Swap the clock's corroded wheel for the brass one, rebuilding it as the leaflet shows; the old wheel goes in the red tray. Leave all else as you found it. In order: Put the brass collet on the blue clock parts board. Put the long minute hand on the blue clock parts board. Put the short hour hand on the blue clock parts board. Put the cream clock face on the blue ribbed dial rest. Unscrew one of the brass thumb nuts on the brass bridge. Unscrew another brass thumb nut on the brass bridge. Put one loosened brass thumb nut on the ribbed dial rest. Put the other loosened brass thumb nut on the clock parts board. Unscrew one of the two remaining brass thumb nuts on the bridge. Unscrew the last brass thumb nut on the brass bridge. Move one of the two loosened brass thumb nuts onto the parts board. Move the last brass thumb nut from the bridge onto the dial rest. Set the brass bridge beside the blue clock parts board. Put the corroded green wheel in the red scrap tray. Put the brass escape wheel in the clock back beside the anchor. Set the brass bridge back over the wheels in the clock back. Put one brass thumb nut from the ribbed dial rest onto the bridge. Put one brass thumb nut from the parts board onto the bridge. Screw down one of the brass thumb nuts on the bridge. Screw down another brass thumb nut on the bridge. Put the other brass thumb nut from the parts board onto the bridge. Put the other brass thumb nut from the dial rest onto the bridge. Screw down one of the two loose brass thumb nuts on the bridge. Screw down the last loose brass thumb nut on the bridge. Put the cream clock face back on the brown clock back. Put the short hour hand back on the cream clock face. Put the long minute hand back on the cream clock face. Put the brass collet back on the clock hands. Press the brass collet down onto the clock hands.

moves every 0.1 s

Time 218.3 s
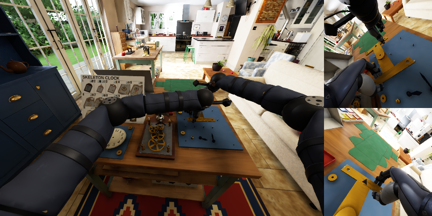C537 R565600401500600501506499600018t515530624i523563626m507564625r490542556l478542551e594546302 L541600359500600501494501400018t515470624i523437625m506436625r490457555l478458551e459556318

R457500475e499485497 L456500476
R456502475e496487499 L455503476
R456503474e493487500 L454504475
R456504475e490487501 L455504475
R457504475500501500500e487489503 L455505475499501501500
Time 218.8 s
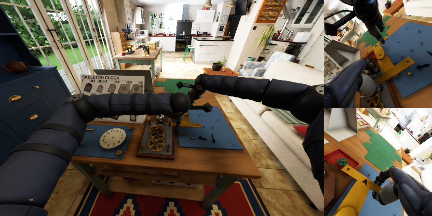C537 R544598389500600500507500600018t515530624i523564626m507564625r490542556l478542551e591538301 L519598348501600501493501400018t515470624i523437625m506436625r490457555l478458551e434555319

R456505475e485490504 L455506475
R457506475e482491505 L455506475
R457506475e480493506 L455507475500501500500
R457506475e478494506 L456508476
R458506476499501501500e476494506 L458508476
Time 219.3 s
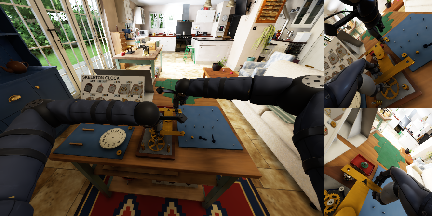C537 R519598375500600500508500600018t515530624i523563626m507563625r490542556l478542551e582534304 L493598334501600501491501400018t515470624i523437625m506436625r490457555l478458551e410555312

R465507480e480495504 L465507480
R474507484500500500500 L473507485
R486507491 L486507491
L495506497
R500506500 L500506500
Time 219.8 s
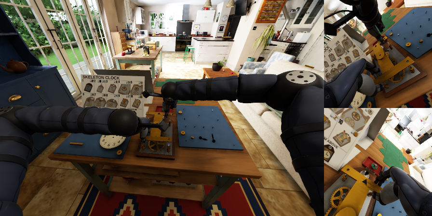C537 R507598368500600500509500600018t515530624i523563626m507563625r490542556l478542551e574532306 L481598327500600501491501400018t515470624i523437625m506436625r490457555l478458551e398556305

hold
R500506499
hold
hold
hold
R501507500 L501507499
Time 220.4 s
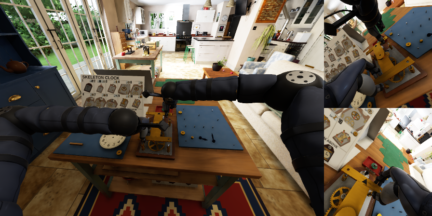C537 R507598368500600500509500600018t515530624i523563626m507563625r490542556l478542551e574532305 L481598327500600501491501400018t515470624i523437625m506436625r490457555l478458551e398556305

R501509500 L502509499
R501510500 L501510499
R501510500 L500510500
R500511499 L500511500
R500512499 L500513499
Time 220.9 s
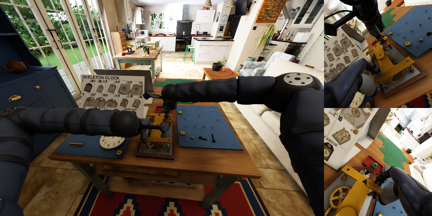C537 R507601368500600500509500600018t515530624i523563626m507564625r490542556l478542551e574534306 L482601327500600500491501400018t515470624i523437625m506436625r490457555l478458551e398557306

R500514499 L500515499
R500515499 L500516499
R500515499 L500515499
R500514499 L500514499
R500512500 L500512500
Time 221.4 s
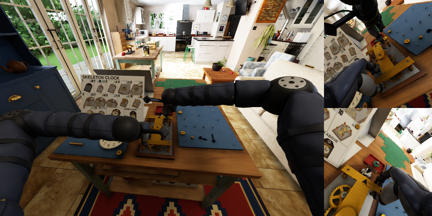C537 R507605368500600500509500600018t515530624i523563626m507563625r490542556l478542551e574536307 L482605327500600501491501400018t515470624i523437625m506436625r490457555l478458551e398560306

R500510500 L500511500
R500509499 L500510499
R500509499 L500509499
R500508499 L500508499
hold
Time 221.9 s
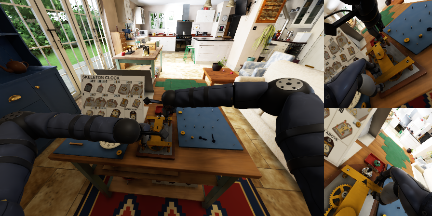C537 R507607368500600500509500600018t515530624i523563626m507563625r490542556l478542551e574537307 L482607327500600500491500400018t515470624i523437625m506436625r490457555l478458551e398561306

hold
hold
hold
R500506500
L500505499
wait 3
R500508499 L500509499
R500511499 L500512499
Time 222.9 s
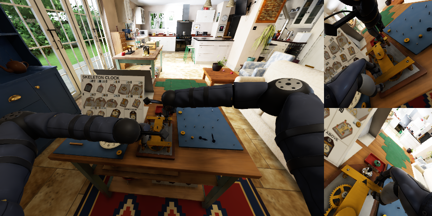C537 R507607368500600500509500600018t515530624i523563625m507563625r490542556l478542551e574537307 L482607327500600501491501400018t515470624i523436625m506436625r490457555l478458551e398561306

R500512500e499500500 L500513499
R501512500e497500501 L500512499
R501511499 L500511499
R500510499 L500510499t501479493i498512496m500510496
hold
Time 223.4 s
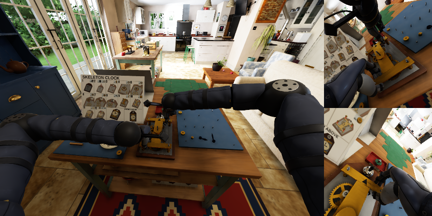C537 R507610368500600500509500600018t515530624i523563625m507563625r490542556l478542551e574538307 L482610327500600501491501400018t515470624i523436625m506436625r490457555l478458551e398563306

R500507500
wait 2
Rt502512497i500495498m499495498 L500508500t501489497i500506498m500505498
Rt499500500i500499500m500499500 Lt500501500i500501500m500501500
Rt500499500i500501500m500501500 L500507499t500501500i500498500m500498500
Rt500498500i499503500m500503500 Lt500502500i499497500m500497500
Rt500497500i500504500m500504500 Lt500503500i499496500m500496500
Rt500495500i500505500m500505500r500499502l500499501 Lt500505500i500495500m500496500r500501502l500501501
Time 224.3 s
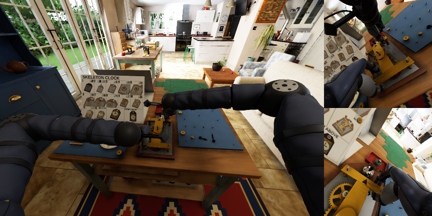C537 R507610368500600500509500600025t515526624i523567626m506567625r490542556l478542551e574538308 L482610327500600501491501400025t514473624i522433626m507433625r490457555l478458551e398563306

Rt500497500r500498506l501497503 Li501497500r500502506l501502505
Rr500499505l501498505 Lr500501505l500501504
Ll501502504
Rr500500502l500500502 Lr500501505l501501504
Rr500500502l500500502 Lt501500500r500501505l501500504
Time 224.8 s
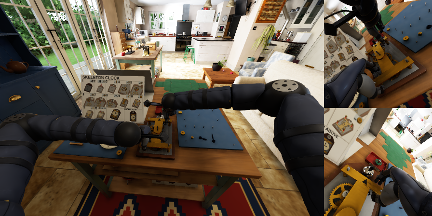C537 R507610368500600500509500600032t515523624i524570626m507570625r490541562l478539556e574538308 L482610327500600501491501400032t514477624i523430626m507430625r490459562l479461557e398563306

Rr500500502 Lr500501503
R500504500r500500502l501500502 L500504500r500500502l500500501
R500499500r500500502 L500499500
R500494500r500500502l500500502 L500494500
R500490499 L500490500e501487501
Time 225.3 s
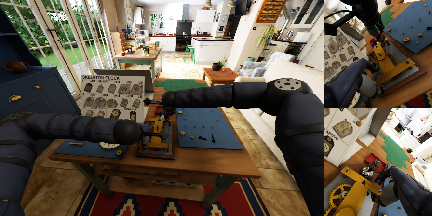C537 R507608368500600500509500600032t515523624i524570626m507570625r490541565l479539558e574537307 L482608327500600501491501400032t515477624i523430626m507430625r490460566l479461559e398562306

R502488501500497500500l500500501 L498487500500503500500
R505487506500492500500 L495487499500508500500
R512492514500488500500e515496495 L486492498499512500500
R520500524500484500500e519504496 L474500497499515500500
R526506531500482500500e519512498 L464505496500517500500
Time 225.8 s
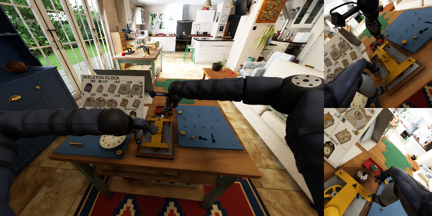C537 R512599374500600500492500600032t515523624i524570626m507570625r490541566l478539559e580535305 L476599326500600500475500403032t515477624i523430626m507430625r490460566l479461559e388557298

R529508535500481500500 L458508496500519500500
R531510537500479500500 L457513495500522500500
R531517536501478500500 L458520495500524500500
R528525533501478500500 L463527496500524500500
R523532528501478500500 L471534498500522500500
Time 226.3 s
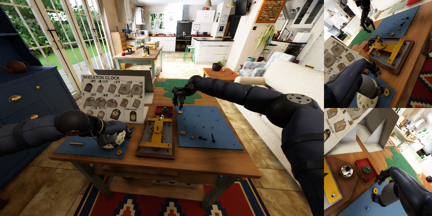C537 R528603393500600499456501590032t515523624i524570626m507570625r490541566l478539559e585549307 L454604324500600500439500420032t515477624i523430626m507430625r490460566l479461559e367560268

R518535521501480500500 L479535498500518500500
R512533514501485500500 L487532499500514500500
R507525507501491500500 L493524499500509500500
R503516503500496500500 L497515499500504500500
hold
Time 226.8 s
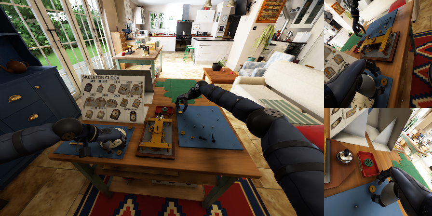C537 R533613399500600500437500577032t515523624i524570626m507570625r490541566l478539559e579562309 L448614323500600500424500435032t515477624i523430626m507430625r490460566l479461559e365562261

hold
hold
hold
R499514501 L500514501
R498521502 L500522501500501501500
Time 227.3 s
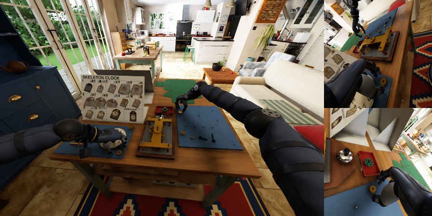C537 R533615400500600500436500577032t515523624i524570626m507570625r490541566l478539559e578562309 L448616324500600500423500436032t515477624i523430626m507430625r490460566l479461559e365562261

R498524501501499500500 L500524501
R499520501 L500521500
R500517500500500500500 L500517499
R500512500 L500513499
R500510499 L500510500
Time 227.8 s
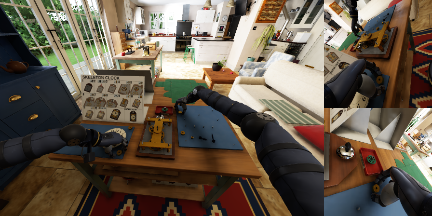C537 R533621400500600500436500577032t515523624i524570626m507570625r490541566l478539559e577566309 L447622324499600500423499436032t515477624i523430626m507430625r490460566l479461559e365563262

hold
hold
R500507500
Rt500504500i500495500m500495500 Lt500496500i500505500m500504500
Rt500505500i500494500 Lt500490500m500505500
Rt500505500i500494500m500495500 Lt500493500i500506500m500505500
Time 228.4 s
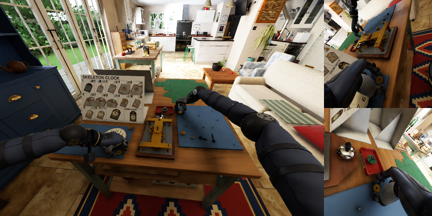C537 R533621400500600500436500577025t515526624i524566626m507566625r490541566l478539559e577566309 L448622324499600500423499436024t515473624i523434626m507433625r490460566l479461559e365563262

Rt500505500i500494500m500495500 Li500506500m500505500
Rt500504500m500495500 Lt500500499i500501500m500501500
Rt501503499i500498499m500498499 Lt501493498i500503499m500503499r500500499l500500499
Rt501510497i499495498m499496498r500500498l501500499 Lt501485495i499505497m499505497r500500497l501500497
Rt502517494i499492497m499494496r500500497l501500497 Lt502482494i499508497m499508496
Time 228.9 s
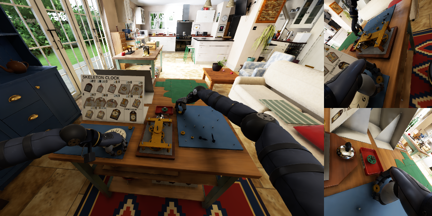C537 R533621400500600500436500577018t515529624i524562625m506563625r490541565l479539559e577566309 L448622324499600500423499436017t515469624i524437625m506436625r490460565l479461558e365563262

Rt502518494i499491497m500492496 Lr500500497l501499497
Rt501517495i498490497m500491497r500500497l501500497 Lt501484495i499509498r500500497
Rm500491497r500500497 Lr500500497l500500498
Rl501501498 Lr500500497l500500498
R500506500r500500497l500500498 Li498509497r500500497l500500498
